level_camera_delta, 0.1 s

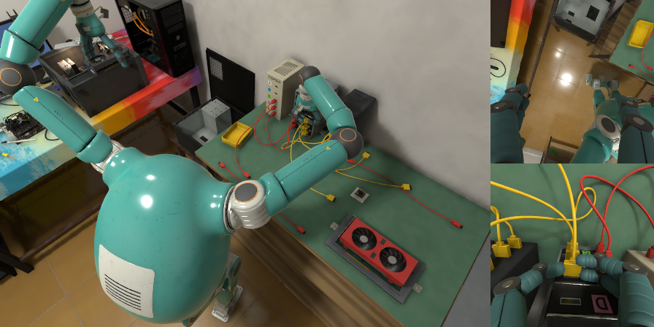R 217 819 852, 8 99 9, -80 2 61, 16, tips 0 -18 129, 12 13 129, -12 17 131. L -485 501 851, 0 100 0, 91 0 -41, 126, tips 0 75 145, 12 -74 147, -12 -74 147. Base. Camera 1722, -3 79 62, 100 4 0

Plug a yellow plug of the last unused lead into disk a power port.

R509501509501500500485t500512493i500494497m500487494 L501500502500500500500 B500500500
